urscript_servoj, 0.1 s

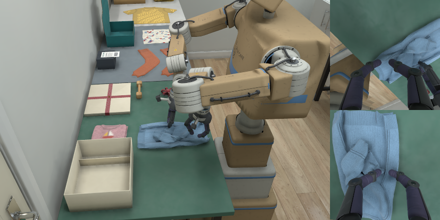R joints 76 2 -104 89 -70 -26 -96, 365 -50 834, 21 6 -98, 2 -100 -6, 16, tips 0 -16 146, 0 16 146. L joints 85 10 -109 124 -69 -23 -4, 256 82 882, 8 -17 -98, 91 -40 14, 16, tips 0 17 146, 0 -16 147. Torso joints 556. Base. Camera 392 987 1694, -1 -80 -60, -100 2 -1
servoj([1.3266, 0.0341, -1.8132, 1.5470, -1.2278, -0.4571, -1.6701]) # right
rq_move(223) # right
set_thumb([0.000, -0.016, 0.146]) # right
set_index([0.000, 0.016, 0.146]) # right
servoj([1.4903, 0.1815, -1.8958, 2.1601, -1.2022, -0.4054, -0.0747]) # left
rq_move(222) # left
set_thumb([0.000, 0.017, 0.146]) # left
set_index([0.000, -0.016, 0.147]) # left
set_torso([0.556])
set_base([0.000, 0.000, 0.0000])

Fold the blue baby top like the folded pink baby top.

servoj([1.3757, 0.0360, -1.8082, 1.6063, -1.2622, -0.4257, -1.6046]) # right
rq_move(222) # right
set_index([0.000, 0.017, 0.147]) # right
servoj([1.4941, 0.1646, -1.9000, 2.1716, -1.2026, -0.4003, 0.0610]) # left
set_index([0.000, -0.017, 0.146]) # left
set_torso([0.555])
set_base([0.000, 0.000, -0.0001])
